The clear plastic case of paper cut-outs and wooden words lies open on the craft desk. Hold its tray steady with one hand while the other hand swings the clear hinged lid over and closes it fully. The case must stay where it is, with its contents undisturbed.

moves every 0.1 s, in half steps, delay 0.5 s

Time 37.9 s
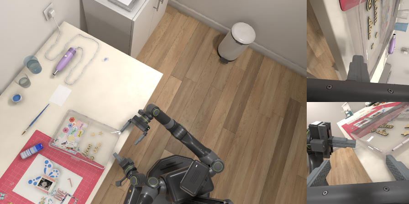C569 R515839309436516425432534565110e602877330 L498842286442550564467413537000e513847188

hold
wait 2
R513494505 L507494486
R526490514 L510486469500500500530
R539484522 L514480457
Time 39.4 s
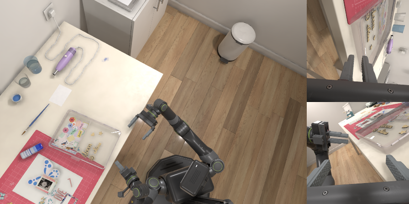C569 R527833317436516425432534565110e608876337 L502835271443550565466413537029e515853181

hold
hold
hold
hold
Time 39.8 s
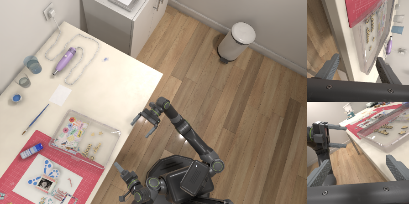C569 R529831318436516425432534565110e609876338 L502834269442550564466413537094e517853180

hold
hold
hold
hold
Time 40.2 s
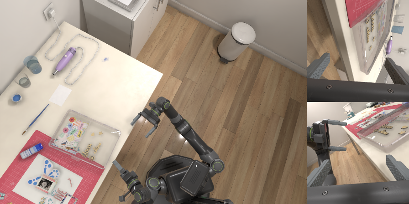C569 R529831318436516425432534565110e609876338 L502834269442550564466413537110e517852180

hold
hold
hold
hold
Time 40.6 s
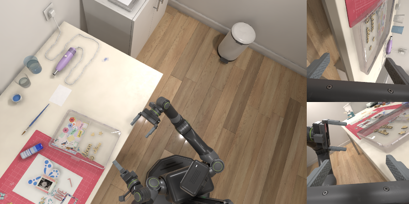C569 R529831318436516425432534565110e609876338 L502834269442550564466413537110e517852180

hold
hold
hold
hold
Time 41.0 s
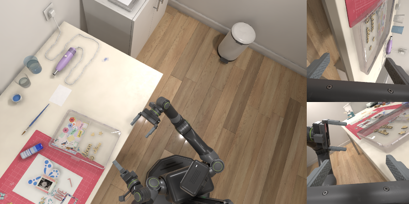C569 R529831318436516425432534565110e609876338 L502834269442550564466413537110e517852180

done
